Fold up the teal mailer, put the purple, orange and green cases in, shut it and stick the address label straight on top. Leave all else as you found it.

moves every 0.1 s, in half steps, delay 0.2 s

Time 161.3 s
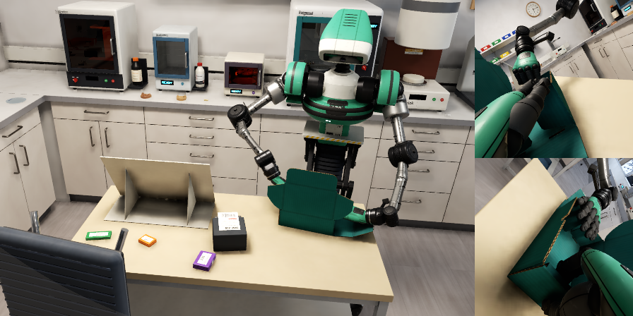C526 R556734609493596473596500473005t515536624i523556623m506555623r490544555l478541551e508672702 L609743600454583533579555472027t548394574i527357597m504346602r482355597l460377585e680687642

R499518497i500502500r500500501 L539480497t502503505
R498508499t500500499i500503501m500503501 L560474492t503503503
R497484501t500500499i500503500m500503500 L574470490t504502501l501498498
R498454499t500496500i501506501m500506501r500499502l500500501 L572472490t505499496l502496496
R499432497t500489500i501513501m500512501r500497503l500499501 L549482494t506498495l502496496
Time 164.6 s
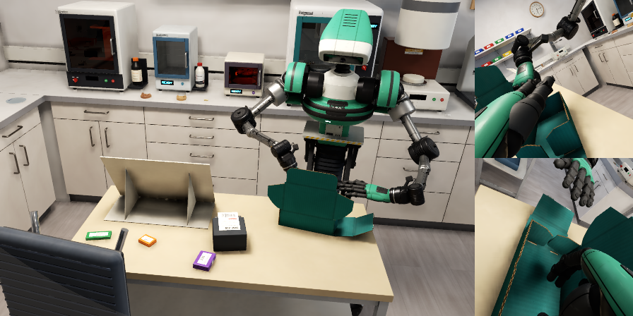C526 R571719606498600501585502447043t515517624i524576625m506576625r490540566l479539559e513671690 L627718599458583536582552475030t555396575i527357597m504346602r482355597l460377585e702682645

Lt519519511i499509510m501504504r500509508l500502502
Lt522547530i498521519m502518514r502548523l501518513
Lt500575544i498530522m502534520r506591504l511561515
Lt456589539i498528517m501537517r507589464l517578485
Lt442570521r505551448l514558462
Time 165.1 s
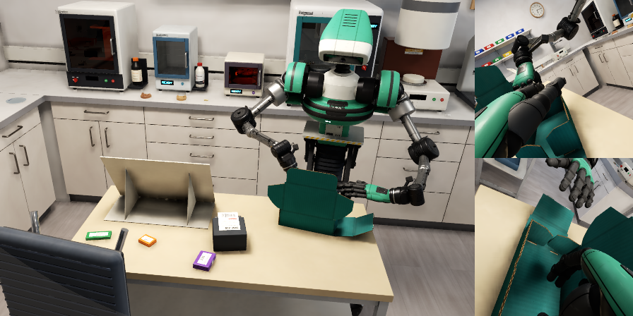C526 R571719606498600501585502447043t515517624i524576625m506576625r490540566l479539559e513671690 L627718599457583536581552475046t577426594i525371612m505359613r483387617l462390595e702682645

Lt460537504m500514502l511522464
Lt484518497r501501488l505502485
Lt491507498r500500496l502500494
R500518500 Ll501499496
R501550498e506510500 Lr500500499l500500498
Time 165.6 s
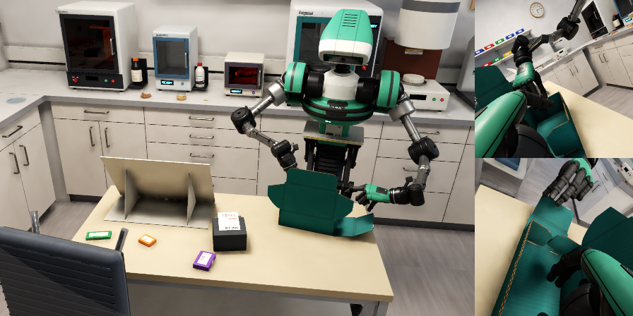C526 R571719606498600501585502447043t515517624i524576625m506576625r490540566l479539559e513671690 L627718599457583536581553475096t521510624i524394624m506394625r490460567l479462563e702682645

R503576499500498500500 Ll500500499
R504586499 Ll500500499
R504572499
R502546501
R500522500
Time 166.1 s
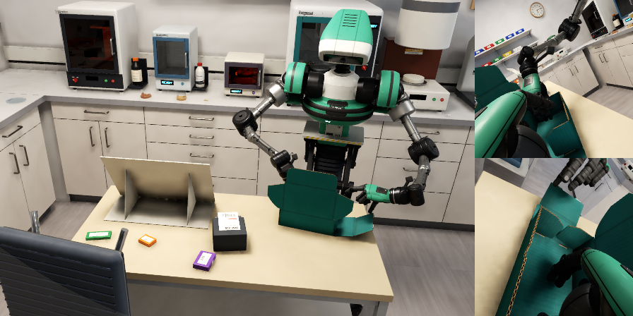C526 R572735605498600502585503448043t515517624i524576625m506576625r490540566l479539559e516676690 L627718599457583536581552475096t515512623i524394624m506394625r490460566l479461560e702683645

hold
hold
hold
R499506502 L500500500
R499520502i499501500m500501500
R499536502
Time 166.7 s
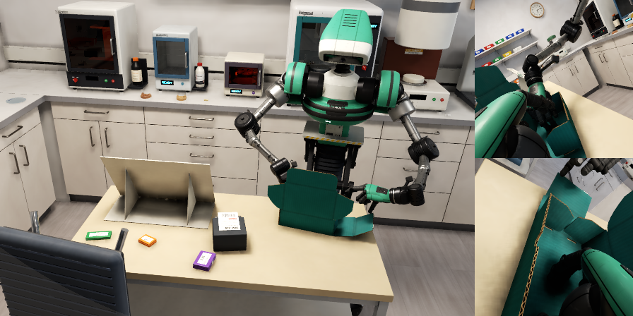C526 R572739605498600501585502447043t515517624i524575625m506575625r490540566l479539559e517677690 L627718599457583536581552475096t515512623i524394624m506394625r490460566l479461560e702683645

R497538503
Ri500504501m500503501
Rt500501501i500505502
Ri500506502m500504502
Rt499502501
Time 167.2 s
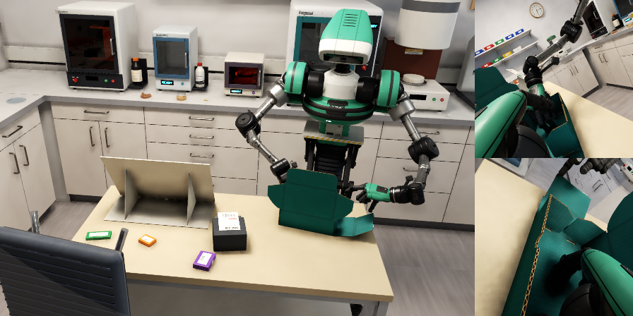C526 R573739605499600500585500447041t515517624i524572624m506574624r490540566l479539559e518678690 L628718599457583536581553475096t515512623i524394624m506394625r490460566l479461560e702683645

Ri499508502m500505502
Rt499502500 L499500496t500498501i500503501m500504500
Ri500509502 L504496495498496499500t500492501i500508501m500509500
Rm501505502 L510492497496492499500t500489501i500511501m500513500
Ri500510501 L516488497496490499500t500487500i500512500m500513500
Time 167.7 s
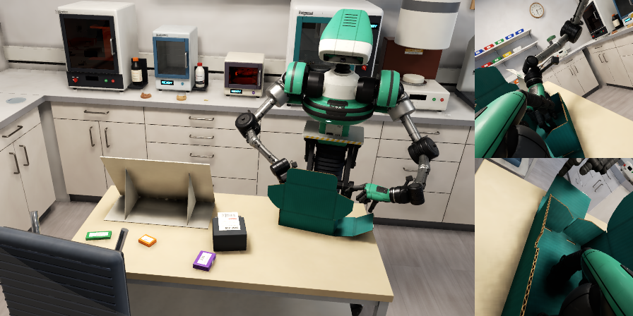C526 R573739605500600500585500447041t515518625i524573625m506575625r490540566l479539559e518678690 L628718600457583535581552475096t515510624i524396625m506396625r490460566l479461560e703683646

R495536502m501506502 L520488497496490499500t500488500i500511500m500513500
Ri499511501 L525494490496490499500t500488500i500511500m501512500
Ri499511501 L529502485496492499500t500486500i500511500m501512500
Ri499512501 L533512478498492499500t500494500i500511500m500505500
L537516475496490499500t500497500i500505500m500505500
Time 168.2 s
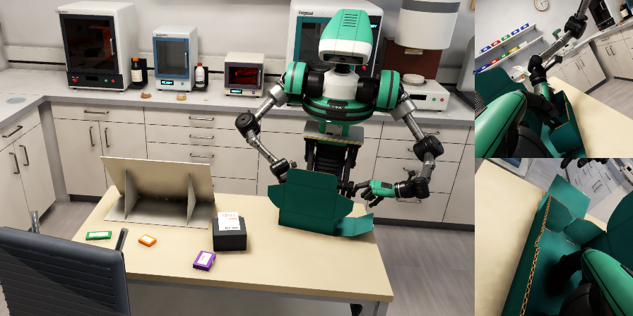C526 R573739605500600499585500447041t515518624i524573625m506575625r490540566l479539559e518678690 L633715599456585528584550480059t515491624i524415626m506417625r490460566l479461560e711682650

Ri499512501 L538520471496490499500t500497500i500504500
R497534503t498501500m500506502 L536522470496490499500
Ri500512501 L536522470496490499500i500503500
L535524472496490499500t500491499i500505499m500505499r500500498l500500498
L534524472496492499500t500499500i500499500m500501500r500500501l501500500e508494501
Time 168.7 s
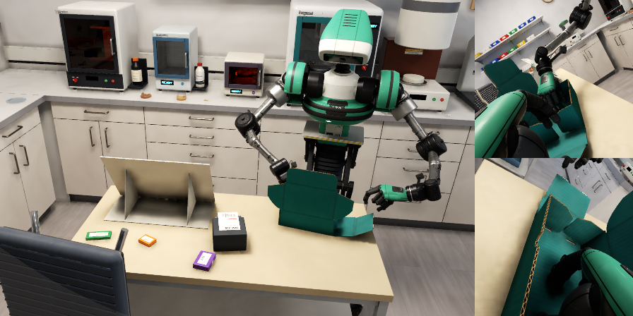C526 R573739605500600499585500447042t516518624i523575625m506575625r490540566l479539559e517678690 L642719593454586521586549485044t515483624i524424626m507424625r490460566l479461560e713681652

Rt498500500 L534526472496492499500i500498500r500500501e507492498
Ri501512501 L532526471496490499500l500500501
Rm500506502 L529526472496490499500m500499500
L524526475496490499500
Rt497500500i501513501 L519524477494490498500
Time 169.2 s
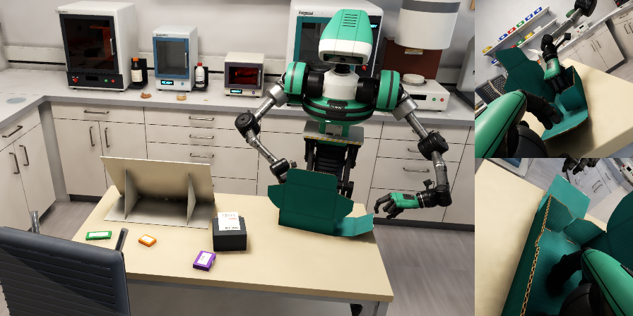C526 R572739605500600499585500447042t516518624i523575625m506576625r490540566l479539559e517678690 L651725587453587514587548490041t515481624i524424625m507425625r490460566l479461560e715680652

L513526481496490499500
L507526486496490499500
Rt497499500i502513501 L499526491496490499500
L494522494494490498500
Rm500507502 L491520497496492499500
